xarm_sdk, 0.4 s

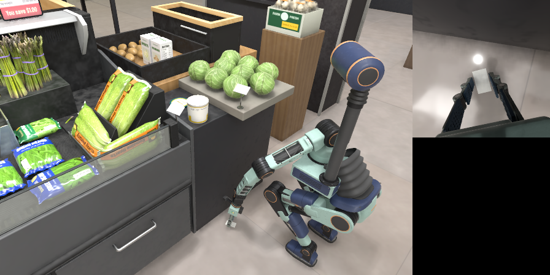R 378 273 25, 14 7 -99, 41 -91 -1, 44. Camera -410 1216 1584, 60 -55 -58, -67 -74 0
arm.set_servo_cartesian([378.4, 273.0, 24.8, -179.6, -8.9, 24.3])
arm.set_gripper_position(273)

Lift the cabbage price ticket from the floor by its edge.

arm.set_servo_cartesian([379.3, 272.9, 20.4, -179.6, -9.0, 24.3])
